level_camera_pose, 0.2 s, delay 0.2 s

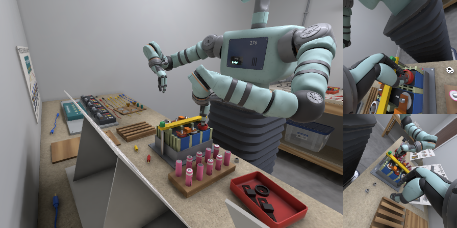R -42 172 818, 0 100 0, 43 0 -90, 15, tips 13 20 104, 13 58 105, 5 36 62. L 129 253 615, 1 100 0, -20 0 -98, 5, tips 13 -27 104, 13 -51 105, 6 -38 52. Base. Camera 378, 1 34 94, 100 -2 0
R490543454500600500543500410015t500500500i500500500m500500500 L532563404501600500480500402005t500500500i500500500m500500500 B500500500

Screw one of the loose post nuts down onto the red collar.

Rm500500501 L532563404500600500566500425010t501503500i500496500m500500501
